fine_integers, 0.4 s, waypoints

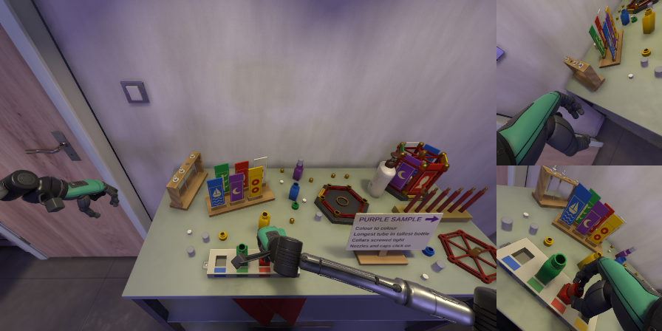R 378 -52 888, 0 -1 -100, 99 16 0, 21, tips 15 28 124, 23 64 126, 6 64 125, -10 43 56, -22 41 51. L 484 459 968, 1 0 -100, -86 50 -1, 39, tips 15 -20 124, 24 -74 126, 6 -73 125, -10 -40 66, -21 -39 60. Base. Head 0 40. Camera 87 0 1491, 76 0 -65, 0 -100 0
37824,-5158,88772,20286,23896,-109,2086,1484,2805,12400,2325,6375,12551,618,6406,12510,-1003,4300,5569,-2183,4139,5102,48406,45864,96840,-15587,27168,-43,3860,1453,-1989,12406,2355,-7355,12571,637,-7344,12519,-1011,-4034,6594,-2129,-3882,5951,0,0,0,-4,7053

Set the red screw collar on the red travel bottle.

37788,-5149,88648,25385,18447,-92,607,1784,4905,11800,2170,5234,12214,600,5487,12182,-1017,4329,5551,-2143,4137,5099,48427,45859,96870,-15550,27101,-109,3850,1466,-1998,12408,2352,-7362,12569,634,-7350,12515,-1015,-4044,6535,-2120,-3893,6001,-6,10,0,-8,7050
